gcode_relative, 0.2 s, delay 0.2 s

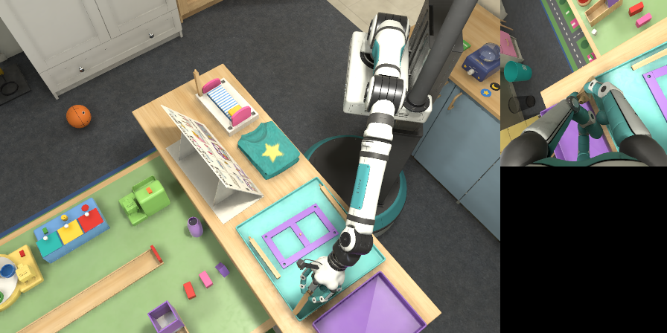R 197 828 193, 37 44 -82, -53 -62 -57, 39, tips 0 28 98, 14 -4 148, 16 22 108, -16 22 108, -14 -3 148. Base. Camera 279 1146 1518, 11 -47 -87, -98 -18 -3

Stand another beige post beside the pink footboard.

G91 G1 X18.8 Y-36.0 Z9.4 A0.0 B2.2 C-4.0 S38.6
